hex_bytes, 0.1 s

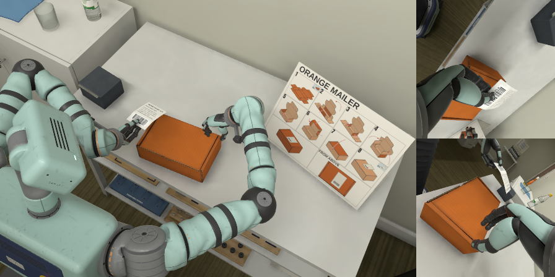R 26 1109 742, 0 100 0, -91 0 41, 33, tips 13 17 105, 18 62 105, 3 62 105. L -225 1067 762, 54 7 84, 4 -100 6, 0, tips 13 -35 104, 17 -43 105, 4 -44 105. Base. Camera 1989, 0 84 55, 100 0 0

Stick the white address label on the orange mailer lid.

8008008008008008009928008008008008008008008008006E97D580682183B803FFF800800800800800800800800800800800800
